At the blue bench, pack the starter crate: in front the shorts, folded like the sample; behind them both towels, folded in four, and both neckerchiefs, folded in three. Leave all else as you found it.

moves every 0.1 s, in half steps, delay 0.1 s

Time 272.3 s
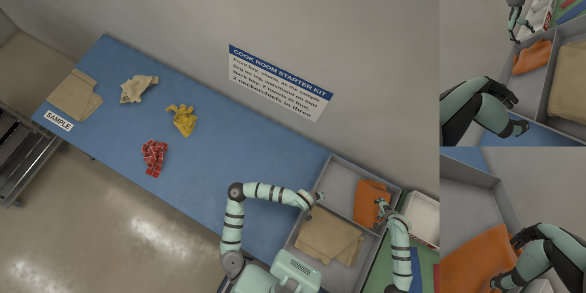C570 R679889311508600497503503600061t513502605i518576605m504576606e671863218 L601876319500600500409500459031t513483604i517439605m503439605e509854323

R486518522497470493500 L480494499
R487518520497470493500 L478494499498502502500
R487518518495468493500 L478494499
R487518516495468493500 L480494499500500500500
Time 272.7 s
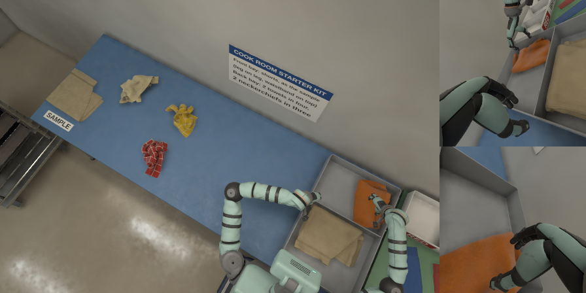C570 R677893316514599497479506598062t513502605i518576605m504576606e669867224 L597876318500600500408500460031t513483604i517439605m503439605e505854323

R487516516497470491500 L480496499
R490516515499470492500 L478494499
R488516512501470492500 L478494499
R488518512501468492500 L478494501
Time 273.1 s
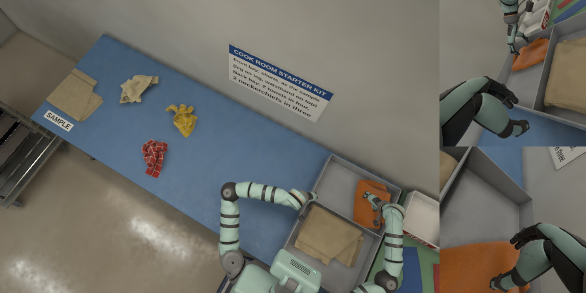C570 R675898320520598499456510589062t513502605i518576605m504576606e666870231 L592875319500600500408500460031t513483604i517439605m503439605e501854323

R490518513501468492500 L478492501
R490518511501470492500 L478492501
R488518510501470492500 L477492503
R489516508503468492500 L477492503
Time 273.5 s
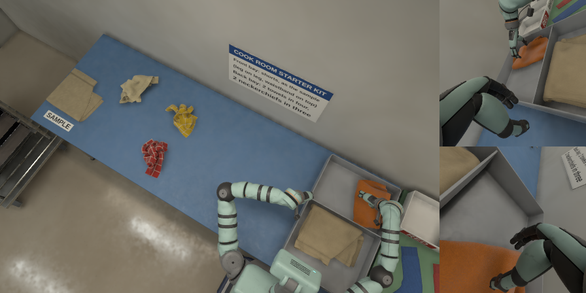C570 R673903324526596506435513575062t513502605i518576605m504576606e663874237 L587874319500600500408500460031t513483604i517439605m503439605e496853323

R491516507503468492500 L477494503
R491518507501470492500 L475494502
R491518507501470492500 L475492502
R491512505501476494500 L481492503
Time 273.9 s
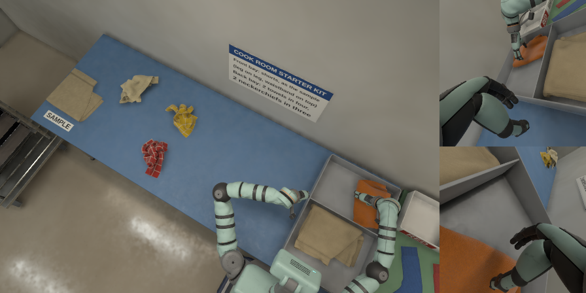C570 R671908326529595514419516557062t513502605i518576605m504576606e660877241 L582873320500600500408500460031t513483604i517439605m503439605e491853322

R494508501501482494500 L486494502
hold
hold
hold
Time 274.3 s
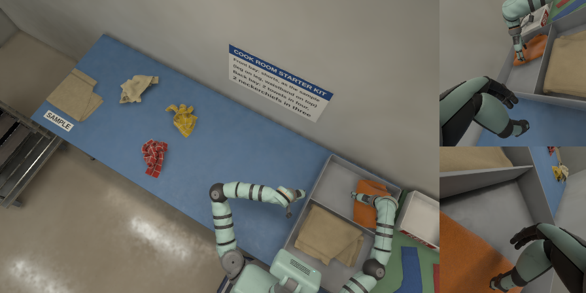C570 R671910327531593518414519548062t513502605i518576605m504576606e659877242 L580873321500600500408500460031t513483604i517439605m503439605e489853322

hold
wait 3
R499500496
R499506496
R499514496
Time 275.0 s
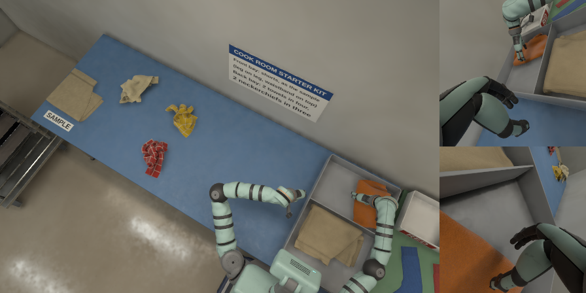C570 R671910327531593518414519548062t513502605i518576605m504576606e659878242 L580873321500600500408500460031t513483604i517439605m503439605e489853322

R497518495
R499518496
R499518496
R499520496 L498496498
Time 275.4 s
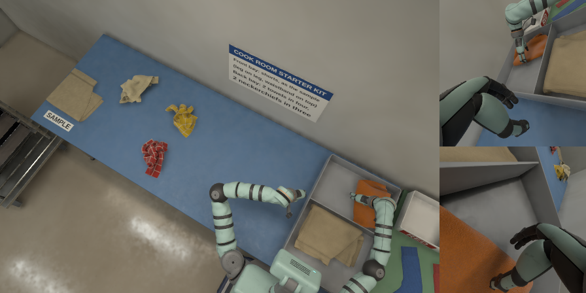C570 R671915327531593518414519548062t513502605i518576605m504576606e660880241 L580873321500600500408500460031t513483604i517439605m503439605e489853322

R499520496
R498518498e495506505
R498518498
R499514496
